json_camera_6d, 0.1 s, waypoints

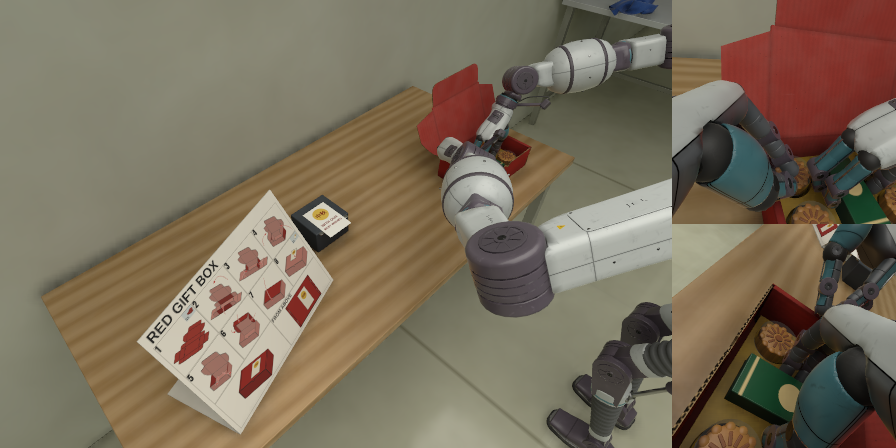R 478 -207 1381, 3 69 72, -76 48 -43, 55, tips 21 20 153, 29 95 154, 6 95 154. L 384 -188 1289, 53 18 83, 65 54 -53, 0, tips 21 -50 153, 30 -65 155, 6 -61 152. Base. Camera 1697, -4 -69 -72
{"right": {"position": [0.478, -0.207, 1.381], "rotation": [0.647, 0.537, -0.542, -0.762, 0.485, -0.429], "gripper": 0.055, "thumb": [0.021, 0.020, 0.153], "index": [0.029, 0.095, 0.154], "middle": [0.006, 0.095, 0.154]}, "left": {"position": [0.384, -0.188, 1.289], "rotation": [0.543, -0.822, -0.169, 0.652, 0.540, -0.532], "gripper": 0.000, "thumb": [0.021, -0.050, 0.153], "index": [0.030, -0.065, 0.155], "middle": [0.006, -0.061, 0.152]}, "base": [0.000, 0.000, 0.000]}

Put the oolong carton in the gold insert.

{"right": {"position": [0.477, -0.209, 1.378], "rotation": [0.647, 0.535, -0.543, -0.761, 0.495, -0.419], "gripper": 0.061, "thumb": [0.021, 0.019, 0.153], "index": [0.029, 0.099, 0.154], "middle": [0.005, 0.101, 0.154]}, "left": {"position": [0.383, -0.182, 1.293], "rotation": [0.544, -0.824, -0.161, 0.651, 0.535, -0.538], "gripper": 0.000, "thumb": [0.021, -0.053, 0.152], "index": [0.030, -0.063, 0.154], "middle": [0.006, -0.063, 0.154]}, "base": [0.000, 0.000, 0.000]}
